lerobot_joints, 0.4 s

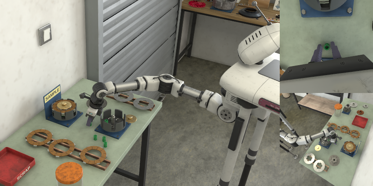R joints -7 95 -90 59 -96 80 39, 822 423 24, 24 12 -96, 48 -88 1, 29. Torso joints 594. Base. Camera -325 1412 1202, 53 -65 -55, -75 -66 6
{"j1.pos": -7.3, "j2.pos": 94.7, "j3.pos": -90.2, "j4.pos": 58.9, "j5.pos": -95.8, "j6.pos": 80.2, "j7.pos": 38.5, "grip.pos": 27, "t1.pos": 594.4, "forward.pos": 0.0, "left.pos": 0.0, "turn_left.pos": 0.0}

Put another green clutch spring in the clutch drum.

{"j1.pos": -7.3, "j2.pos": 94.7, "j3.pos": -90.2, "j4.pos": 58.9, "j5.pos": -95.8, "j6.pos": 80.2, "j7.pos": 38.5, "grip.pos": 8, "t1.pos": 594.4, "forward.pos": 0.0, "left.pos": 0.0, "turn_left.pos": 0.0}
